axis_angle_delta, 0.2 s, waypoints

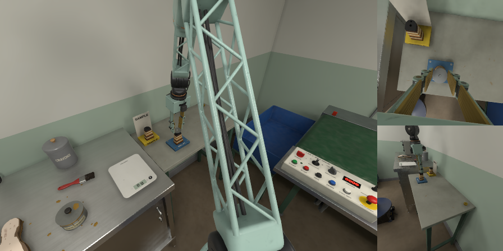R 714 -345 138, 14 0 -99, -1 -100 0, 50. Camera 44 152 779, 59 -53 -60, -67 -74 0

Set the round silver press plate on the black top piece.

position: 0.0 0.0 -1.1; rotation: -0.96 -0.25 -0.08 0.1; gripper: 4.3
